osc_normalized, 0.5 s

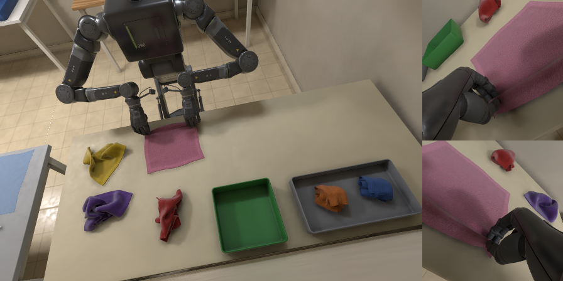R 335 -120 24, 6 0 -100, 100 6 6, 0, tips 16 45 121, 20 61 126, 4 58 125, -13 52 121, -28 54 109. L 335 104 23, 4 0 -100, -100 4 -4, 0, tips 17 -45 121, 21 -62 125, 4 -59 124, -12 -55 122, -28 -57 109. Base. Camera 976 201 910, -50 -1 -87, 16 98 -10

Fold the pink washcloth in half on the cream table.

[0.154, 0.009, 0.255, -0.025, 0.192, 0.021, 1.00, 0.000, 0.000, 0.000, 0.000, 0.000, 0.000, 0.000, 0.000, 0.000, 0.000, 0.000, 0.000, 0.000, -0.006, 0.000, 0.130, 0.012, 0.279, 0.008, 0.157, 0.028, 1.00, 0.000, 0.000, 0.000, 0.000, 0.000, 0.000, -0.002, 0.008, -0.002, 0.000, 0.000, 0.000, 0.000, 0.006, 0.000, 0.000, 0.000, 0.000]
